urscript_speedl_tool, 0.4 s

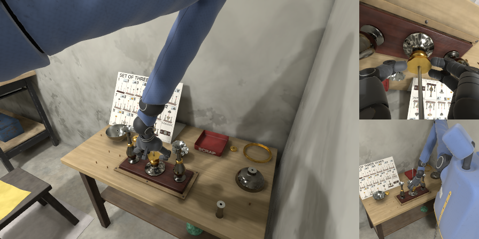R -136 666 710, 2 94 35, -98 -6 21, 49, tips 0 -38 162, 15 34 161, -15 33 161. Base. Camera 1493, -1 54 84, 100 2 0

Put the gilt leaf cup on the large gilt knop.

speedl(in_tool([0.000, 0.000, 0.000, 0.00, 0.00, 0.00]), a=5)
rq_move(155)
set_thumb([0.000, -0.009, 0.018])
set_index([0.000, 0.015, 0.022])
set_middle([0.000, 0.017, 0.021])
set_base([0.000, 0.000, 0.000])
